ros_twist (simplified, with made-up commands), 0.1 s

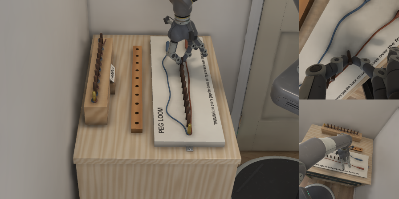R 540 189 888, -1 -7 -100, -23 -97 7, 5, tips 0 -13 174, 30 103 173, 0 15 177, -30 99 175. Base. Camera -327 1425 1862, 50 -60 -62, -76 -65 2

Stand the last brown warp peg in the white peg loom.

twist: {linear: {x: -0.006, y: -0.001, z: -0.041}, angular: {x: 0.00, y: 0.00, z: 0.00}}
gripper: {position: 0.000}
thumb: {thumb_x: 0.000, thumb_y: 0.000, thumb_z: 0.000}
index: {index_x: 0.000, index_y: 0.000, index_z: 0.000}
middle: {middle_x: 0.000, middle_y: 0.000, middle_z: 0.000}
ring: {ring_x: 0.000, ring_y: 0.000, ring_z: 0.000}
cmd_vel: {linear: {x: 0.000, y: 0.000}, angular: {z: 0.00}}
